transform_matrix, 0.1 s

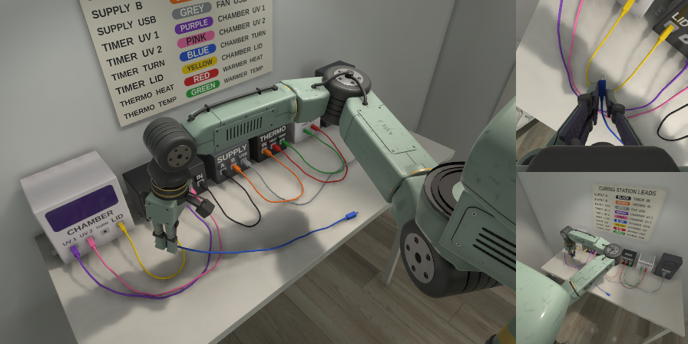R 646 254 89, 13 15 -98, 58 -81 -5, 11. Base. Camera 156 394 647, 61 -48 -63, -63 -77 -3
matrix: 0.805 0.579 0.130 0.646 0.561 -0.814 0.150 0.254 0.193 -0.048 -0.980 0.089; gripper: 0.011
base: 0.000 0.000 0.000

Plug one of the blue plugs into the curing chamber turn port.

matrix: 0.916 0.357 0.182 0.690 0.345 -0.934 0.097 0.291 0.204 -0.026 -0.979 0.085; gripper: 0.000
